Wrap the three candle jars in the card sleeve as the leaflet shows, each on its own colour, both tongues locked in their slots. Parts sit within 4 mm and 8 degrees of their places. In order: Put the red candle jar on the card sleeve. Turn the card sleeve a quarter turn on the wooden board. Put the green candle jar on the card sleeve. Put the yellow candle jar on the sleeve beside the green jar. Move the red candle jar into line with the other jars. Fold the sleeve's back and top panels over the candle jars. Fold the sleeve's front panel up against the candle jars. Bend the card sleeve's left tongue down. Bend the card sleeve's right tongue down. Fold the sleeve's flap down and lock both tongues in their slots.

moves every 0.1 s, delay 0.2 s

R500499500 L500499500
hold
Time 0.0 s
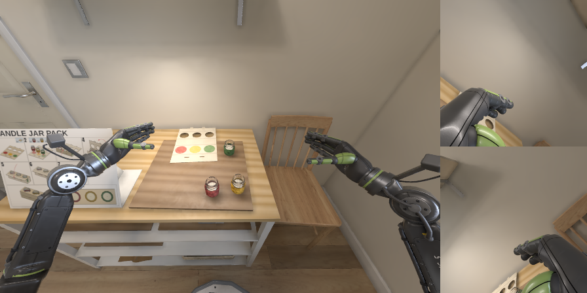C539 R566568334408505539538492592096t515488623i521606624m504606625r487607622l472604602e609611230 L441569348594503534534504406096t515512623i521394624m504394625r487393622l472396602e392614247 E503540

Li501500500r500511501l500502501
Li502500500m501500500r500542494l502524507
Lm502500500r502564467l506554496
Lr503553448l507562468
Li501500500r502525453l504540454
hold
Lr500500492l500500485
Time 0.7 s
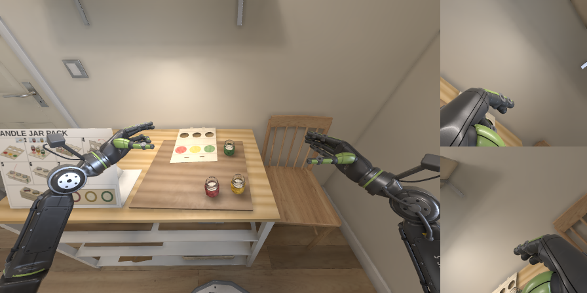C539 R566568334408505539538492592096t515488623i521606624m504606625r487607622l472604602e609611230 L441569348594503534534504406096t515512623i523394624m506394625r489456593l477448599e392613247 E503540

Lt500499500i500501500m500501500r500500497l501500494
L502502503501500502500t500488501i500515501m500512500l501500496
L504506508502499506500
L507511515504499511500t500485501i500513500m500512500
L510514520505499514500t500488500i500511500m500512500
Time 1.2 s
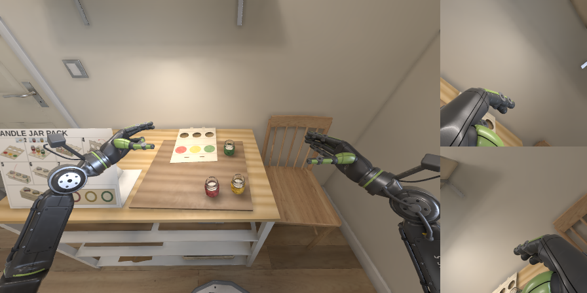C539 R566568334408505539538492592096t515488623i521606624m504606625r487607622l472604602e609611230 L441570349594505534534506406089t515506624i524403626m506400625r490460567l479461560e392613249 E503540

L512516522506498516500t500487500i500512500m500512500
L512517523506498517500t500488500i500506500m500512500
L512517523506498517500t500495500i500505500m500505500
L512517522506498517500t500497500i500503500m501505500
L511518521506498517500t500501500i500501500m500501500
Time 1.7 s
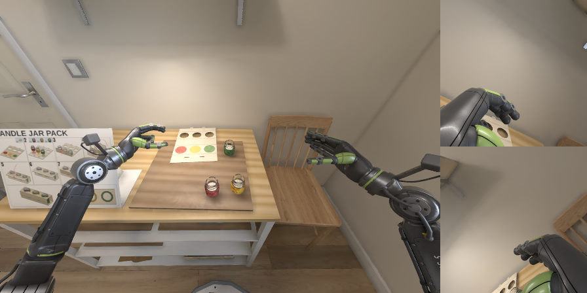C539 R566568334408505539538492592096t515488623i521606624m504606625r487607622l472604602e609611230 L447580360588527538532525409053t515487624i524419625m506418625r490460566l479461560e393612258 E503540

L510518521506498517500t500489499i500505500m500506499r500500498l500500499
L511517519507498517500t500499500i500501500m500501500r500500499l501500500
L511517518507498517500t501489499i500507499m500506499r500500498l500500499
L510518517506498517500t500503500i500499500m500499500r500500501l500500501
L509518517506498517500t500503500
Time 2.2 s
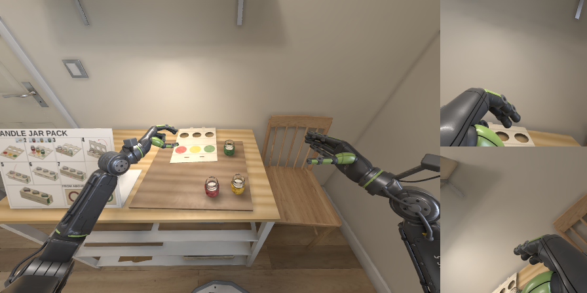C539 R566568334408505539538492592096t515488623i521606624m504606625r487607622l472604602e609611230 L453591372574549546523545414043t515481624i524424625m506423625r490460565l479461559e398612267 E503540

L509518517506498517500
L508518518506498517500
L507518518506498516500
L507518518507498516500
L507518519507498517500
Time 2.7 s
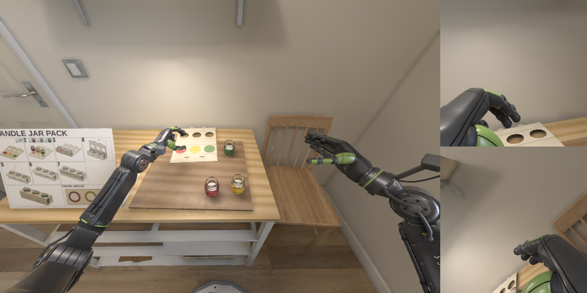C539 R566568334408505539538492592096t515488623i521606624m504606625r487607622l472604602e609611230 L457601382556563553510559420046t515484624i524423625m506422625r490460566l478461560e403613272 E503540

L506519520506498517500
L506518519506498517500
L506518519506498516500
L504515517505498514500
L503512512504499511500
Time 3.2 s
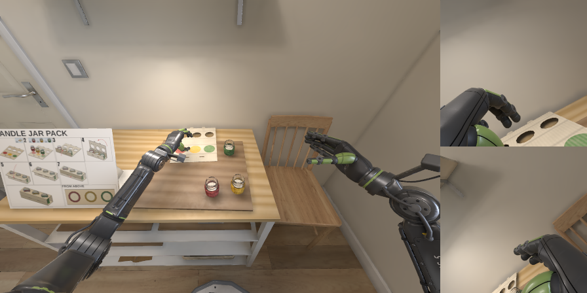C539 R566568334408505539538492592096t515488623i521606624m504606625r487607622l472604602e609611230 L460612393532571563491568428046t515484624i524423625m506422625r490460566l478461560e411614279 E503540

L501506507503499506500
L500502502
hold
L499499499500500500500
hold
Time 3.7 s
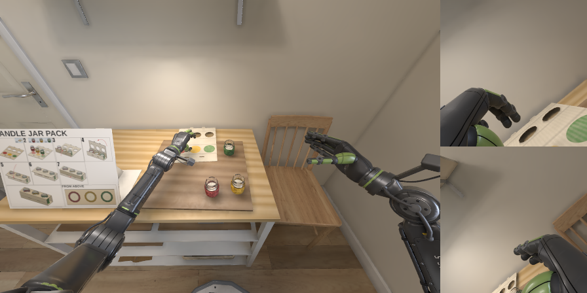C539 R566568334408505539538492592096t515488623i521606624m504606625r487607622l472604602e608611230 L461618400519571568481571432046t515484624i524423625m506422625r490460566l478461560e417614282 E503540

L499502500
L499508501
L499511501
L499509500
L499506500
L500505499
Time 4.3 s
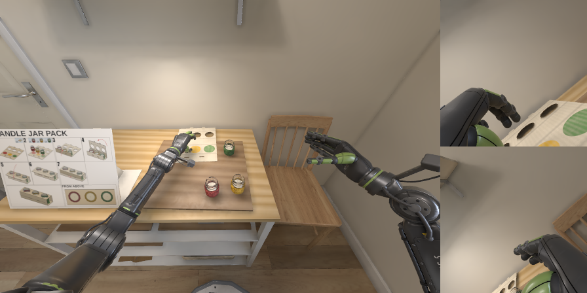C539 R566568334408505539538492592096t515488623i521606624m504606625r487607622l472604602e608611230 L460622400519571568481571432046t515484624i524423625m506422625r490460566l478461560e418615282 E503540

L500504499
hold
Lt500503501
Lt500504501
hold
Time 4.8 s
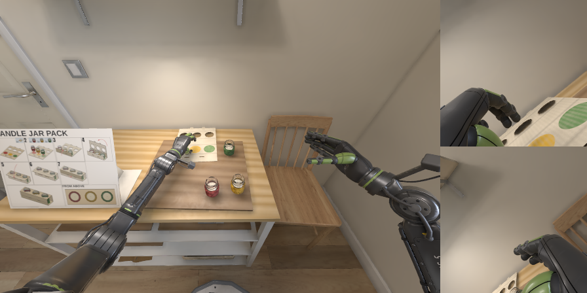C539 R566568334408505539538492592096t515488623i521606624m504606625r487607622l472604602e609611230 L460624401519571568481571432043t515481624i524423625m506422625r490460566l478461560e419615282 E503540

L498502494t500505501
L496502484t501506501
R499499499 L495502475t500508501
L493502470t500509500
L493502468t500510500
L493502468t500511500
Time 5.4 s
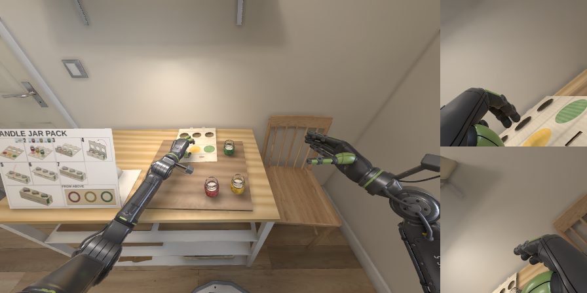C539 R566568334408505539538492592096t515488623i521606624m504606625r487607622l472604602e608611230 L459624391519570569481571432042t515480624i524423625m506422625r490460566l478461560e416619274 E503540

L493503469
L493503469t500511500
L494503470
L495503474t500512501
L496499483t500512501
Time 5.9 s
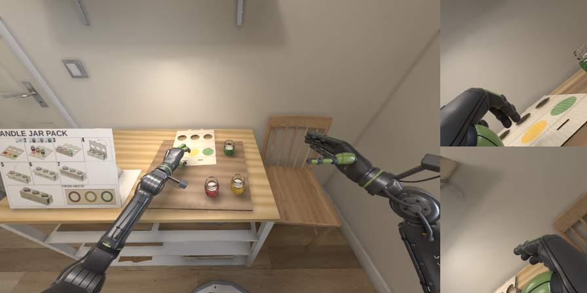C539 R566568334408505539538492592096t515488623i521606624m504606625r487607622l472604602e608611230 L456624376519570569481571432044t515482624i524423625m506422625r490460566l478461560e412623262 E503540

L497492492
L498486498t500508500
L499482500t500501500
L500486500t500494500
Lt500492500
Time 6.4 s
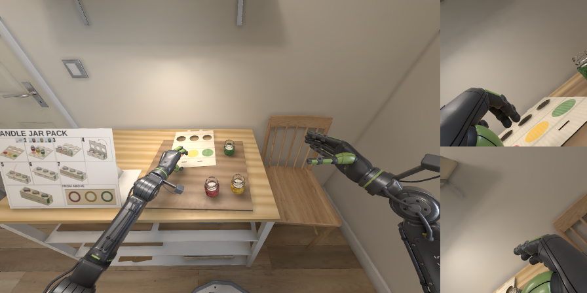C539 R566568334408505539538492592096t515488623i521606624m504606625r487607622l472604602e609611230 L455620370519571568481571432055t515493625i524423625m506422625r490460566l478461560e409623256 E503540

hold
hold
L499499501
L500500510500499500500
L501500521500498500500
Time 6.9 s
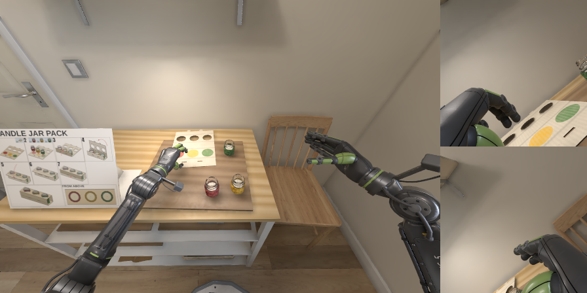C539 R566568334408505539538492592096t515488623i521606624m504606625r487607622l472604602e609611230 L455617371519571568481571432048t515485625i524423625m506422625r490460566l478461560e408623257 E503540

L502500531499497500500
L503500539499496500500
L503500544499496500500
L503500545499496500500
L503500546499496501500
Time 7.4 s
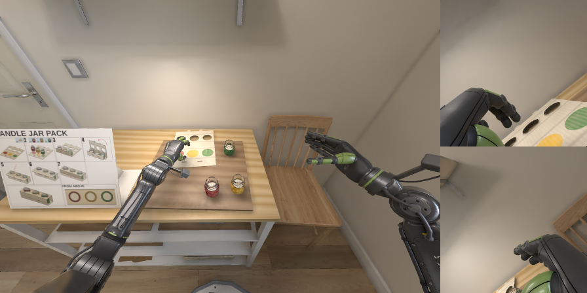C539 R566568334408505539538492592096t515488623i521606624m504606625r487607622l472604602e608611230 L456618389515572568485570430047t515485625i524423625m506422625r490460566l478461560e417620272 E503540

L504500545499495501500
L503500545499495500500
L503500545500496500500
L502499544500496500500
L502499541499495500500
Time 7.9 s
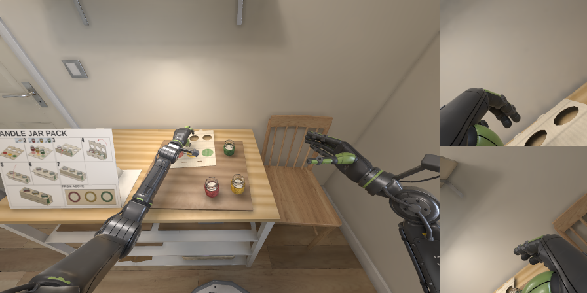C539 R566568334408505539538492592096t515488623i521606624m504606625r487607622l472604602e608611230 L458619415509573567490568427047t515485625i524423625m506422625r490460566l478461560e431610292 E503540

L502499532
L502499522500498500500
L500499511
hold
L498499499
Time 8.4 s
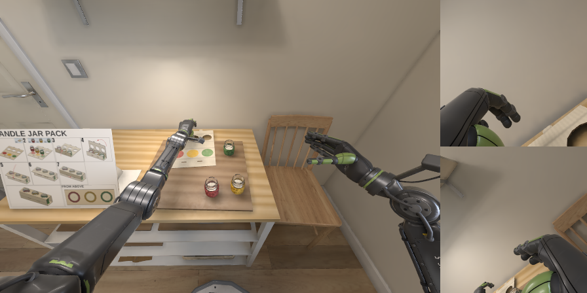C539 R566568334408505539538492592096t515488623i521606624m504606625r487607622l472604602e608611229 L459619430505574567494567426047t515485625i524423625m506422625r490460566l478461560e442593306 E503540

hold
L499500499
L499506499
L499512498
L498512495
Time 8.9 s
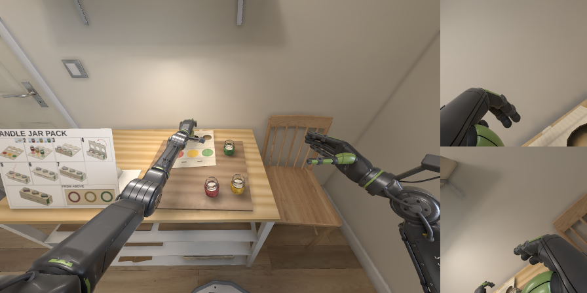C539 R566568334408505539538492592096t515488623i521606624m504606625r487607622l472604602e608611229 L459620430505574567494567426047t515485625i524423625m506422625r490460566l478461560e443592306 E503540

L497509493
L496505491
L497502489t499500500
L497500485
L496498480t499507500
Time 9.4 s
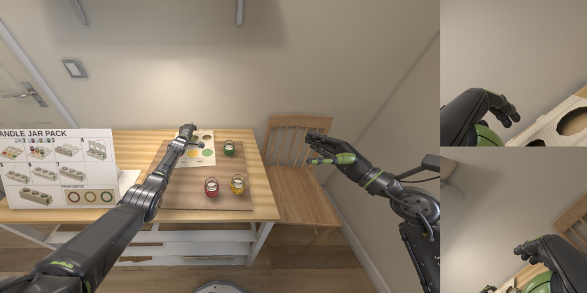C539 R566568334408505539538492592096t515488623i521606624m504606625r487607622l472604602e608611229 L458625427505574567494568426040t516478624i524423625m506422625r490460566l478461560e442598302 E503540

L496497473t499510500
L496498470499500500500t500512500
L496498469t500512500
L496499470t501512500e486520476
L497500472t501512500e487517478
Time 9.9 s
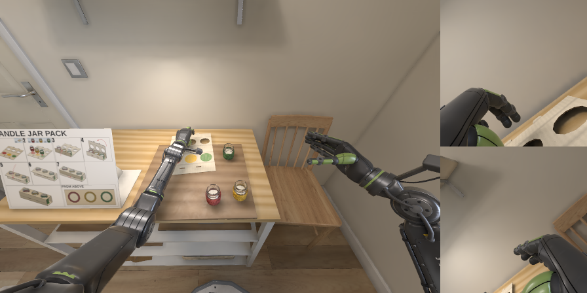C539 R566568334408505539538492592096t515488623i521606624m504606625r487607622l472604602e608611229 L456625416505574567494568426042t514479624i524423625m506422625r490460566l478461560e437609293 E503540

L497500475t502512501e490514481
L498500484t502513501e494508489
L500500493e498502496
Lt502513501e500500499
hold
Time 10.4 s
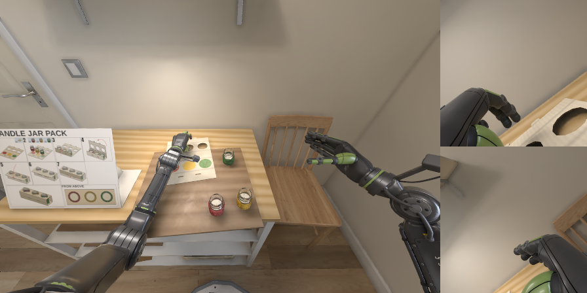C539 R566568334408505539538492592096t515488623i521606624m504606625r487607622l472604602e608611229 L455625406505574568494568427045t514482624i524423625m506422625r490460566l478461560e432618283 E503540

Lt503513500
hold
hold
Lt504512500
hold
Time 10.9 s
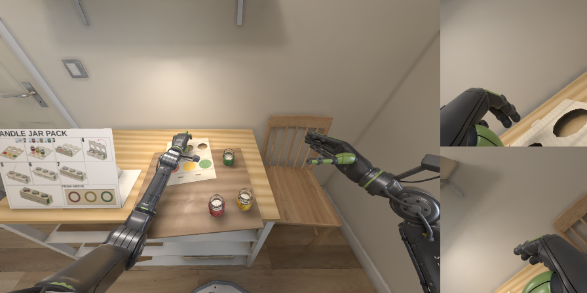C539 R566568334408505539538492592096t515488623i521606624m504606625r487607622l472604602e608611230 L455624406505574567494568426047t514484624i524423625m506422625r490460566l478461560e432618283 E503540

hold
hold
hold
Lt503510500
hold
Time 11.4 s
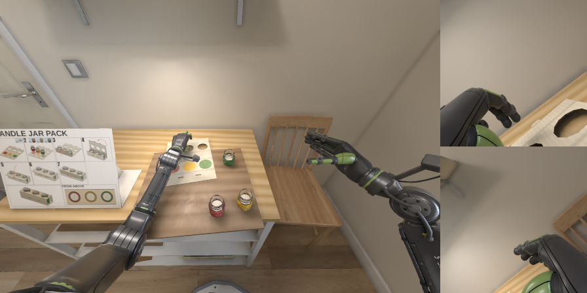C539 R566568334408505539538492592096t515488623i521606624m504606625r487607622l472604602e608611230 L455624406505574567494567426048t515485624i524423625m506422625r490460566l478461560e432618283 E503540

Lt503509500
hold
Lt503508500
hold
Ri501500500m501500500r500484501l500495502
Ri502500500r500456492l502471507 Lt503507501
Rm502500500r502437465l506442492 Lt502506501
Ri502500500r503451448l507441464
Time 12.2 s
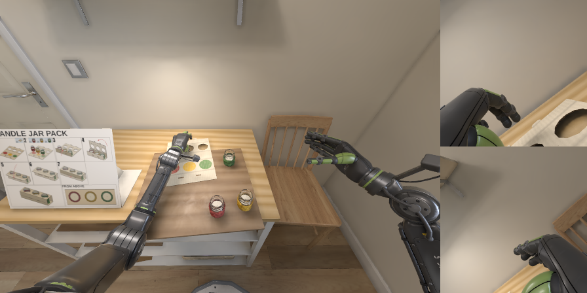C539 R566568334408505539538492592096t515488623i522605624m505606625r487589622l472596606e608611230 L455624406505574567494567426049t516486624i524423625m506422625r490460566l478461560e432618284 E503540

Rr503477456l505465455
Rr501496478l501491468 Lt501505500
Rr500500495l500500488
Rr500500496l501500494
R498498500500500501500 Lt501504500
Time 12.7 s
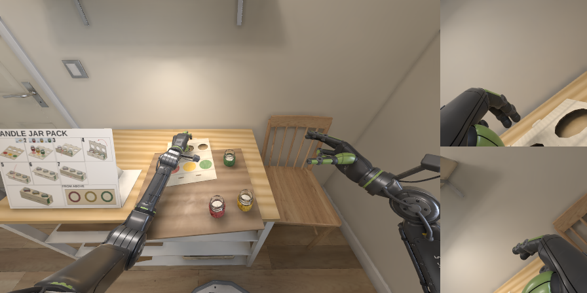C539 R566568334408505539538492592096t515488623i524605624m506606625r490540570l478539564e608611230 L455624406505574567494567426048t516486625i524423625m506422625r490460566l478461560e432618284 E503540

R496496500500499503500r500500498l501500498
R493492500500498506500r500500499l500500499e500500503 Lt500504499
R491489500499497510500e500500504
R488485500499496514500e499501506 Lt500504499
R485481499498494518500e498502509
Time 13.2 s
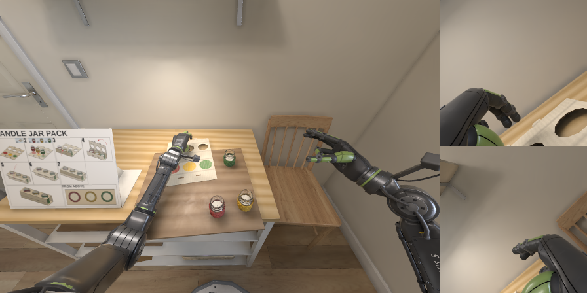C539 R563565334407496536536496593096t515488623i524605624m506606625r490540566l479539560e608612231 L455625405505574567494567426047t516485624i524423625m506422625r490460566l478461560e432618283 E503540

R482477499497492522500e498502511 Lt499504500
R481475499496491525500e498502512
R481472498495489528500e497501514 Lt499503501
R482471498493487531500e497501516
R482470498492485533500e497501518
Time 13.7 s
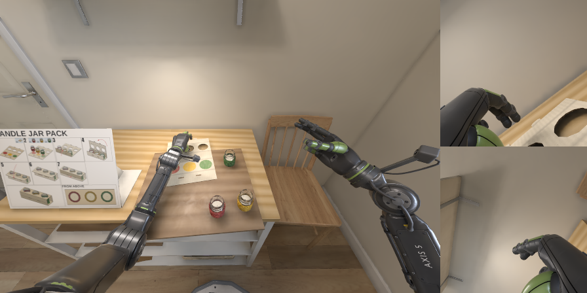C539 R554551334412458523518515597096t515488623i524605624m506606625r490540566l479539560e607612238 L455625405505574567494567426047t516485624i524423625m506422625r490460566l478461560e432618283 E503540

R482470497490482535500e496501519
R483470497487479537500e495499520
R484472498485477538500e495498522
R483475500484474539500e495498524
R482479501482472539500e494497525 Lt499503500
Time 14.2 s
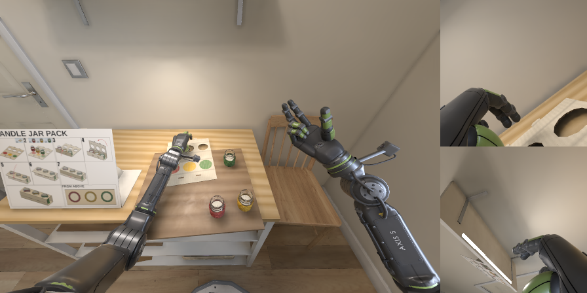C539 R547534332453413513466531589096t515488623i524605624m506606625r490540566l479539560e605612249 L455625405505574567494567426047t515484624i524423625m506422625r490460566l478461560e432618283 E503540

R480482502480469539500e493495526
R476486502478467538500e492494527
R472491503476465537500e492492528
R467496503474464536500e492490528
R463501502473464534500e491488528
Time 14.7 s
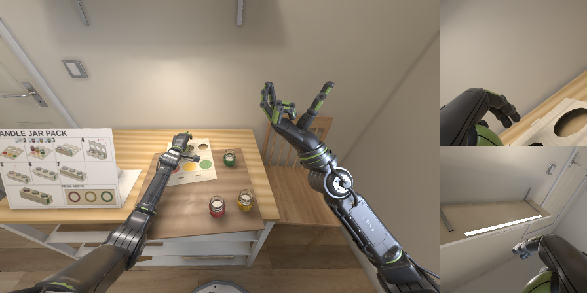C539 R537525335509409541408508539096t515488623i524605624m506606625r490540566l479539560e600609264 L455625405505574567494567426046t515484624i524423625m506422625r490460566l478461560e432618283 E503540

R459506500471464532500e491487528
R456511497469465530500e491484528
R454515494468467527500e491482527
R454519492468469525500e491481526 Lt499504500
R455524488467472523500e492480525
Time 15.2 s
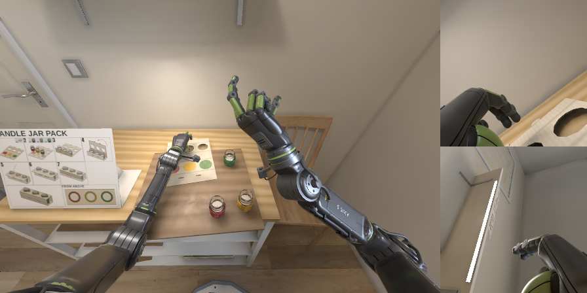C539 R517531337511450586409460488096t515488623i524605624m506606625r490540566l479539560e596604276 L455625405505574567494567426046t515484624i524423625m506422625r490460566l478461560e432618283 E503540

R458528486467476519500e492479523
R462530484467479517500e492478521
R467532482467483515500e493477520
R472533482468487512500e493477519
R478534482470490509500e493478516 Lt500504500
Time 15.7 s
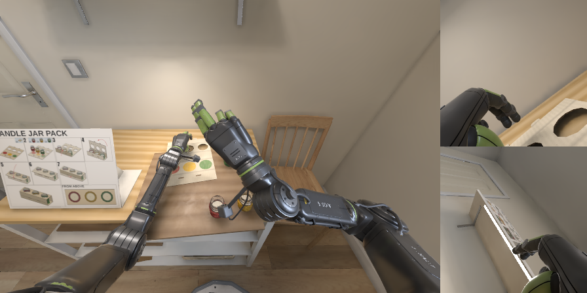C539 R491551330473514595442418495096t515488623i524605624m506606625r490540566l479539560e590590291 L455625405505574567495567426047t515484624i524423625m506422625r490460566l478461560e432618283 E503540

R484534483473493508500e495478513
R489532484475497507500e493480512
R494530486477499505500e493480510
R498528488479501503500e495481509
R501524490483503502500e495482509
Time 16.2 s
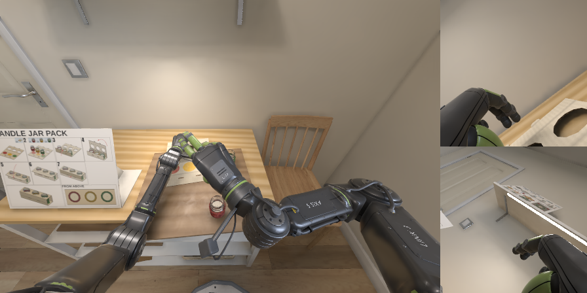C539 R482571321459552575454417532096t515488623i524605624m506606625r490540566l479539560e586579299 L455625405505574567494567426047t515484624i524423625m506422625r490460566l478461560e432618283 E503540

R502521491486503502500e495485507
R504518493488503501500e497486505
R504514495490503501500e498488504
R504510496493503501500e498491503 Lt500503501
R503507497496503500500e498495503
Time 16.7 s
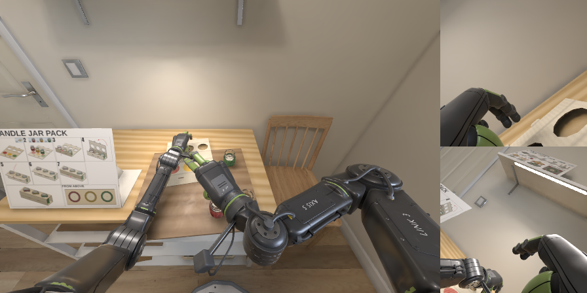C539 R483582316460567562459426554096t515488623i524605624m506606625r490540566l479539560e584572302 L455625405505574567494567426047t515484624i524423625m506422625r490460566l478461560e432618283 E503540

R502504498e498498501
R501501499499501500500
R500499499499500500500
hold
Lt500503500
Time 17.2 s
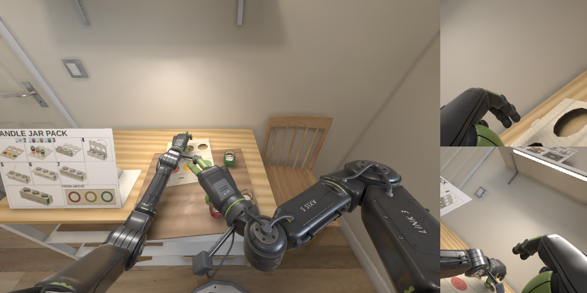C539 R484586315461571559462429560096t515488623i524605624m506606625r490540566l479539560e583570303 L455625405505574567494567426047t515484625i524423625m506422625r490460566l478461560e432618283 E503540

hold
hold
R501498499 Lt501503499
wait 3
R498507492500498500500t500510501i500486501m500489500 L500500500497500500500t500504500
R495517484500495500500t500512501i500485501m500488500 L500499502493500501500
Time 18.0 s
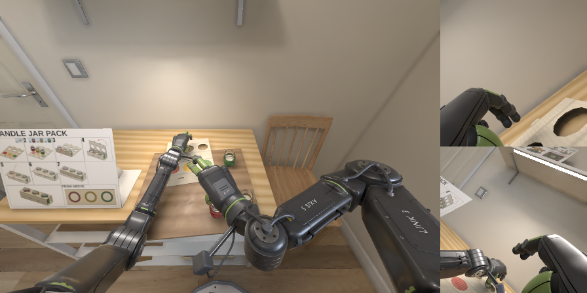C539 R485585315461571559462429560096t515488623i524605624m506606625r490540566l479539560e583570302 L455625405505574567494567426046t515484624i524423625m506422625r490460566l478461560e432618283 E503540

R492525478500493500500t500513501i500487500m500488500e495519496 L500498502491500501500
R491530475500493500500t500512500i500489500m500488500e495522496 L500498502491500501500t500503501
R490531473500492500500t500513500i500488500m500488500e495524494 L500499502491500501500
R490531472500491500500t500512500i500489500m500488500e496524492 L501499502490500500500
R491531474500492500500t500505500i500496500m500494500e497521493 L501499501490500500500
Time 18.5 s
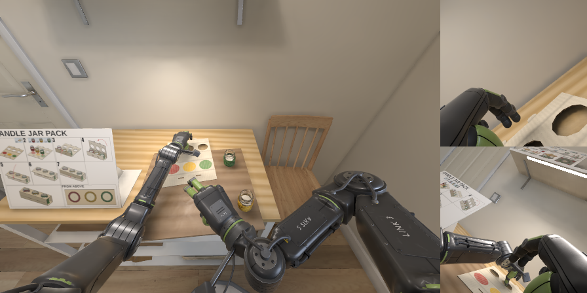C539 R480600304455571554454430554065t515506624i524584626m506587625r490540566l479539560e581581300 L455626406504584554493554416048t515486624i524423625m506422625r490460566l478461560e430613288 E503540

R492530478500492500500t500504500i500498500m500495500e498518492 L501500501491500501500t500501500
R495526484500494500500t500503500i500499500m500496500e501515492 L500500502491500501500t500501500
R498521490500497500500e500512493 L501500502492500501500t499500500
R499519494t500507499i500495499m500496499r500501499l500500499e500510495
R499519497t500501500i500499500m500499500r500501500e500509495 L501499499499500500500t500499500
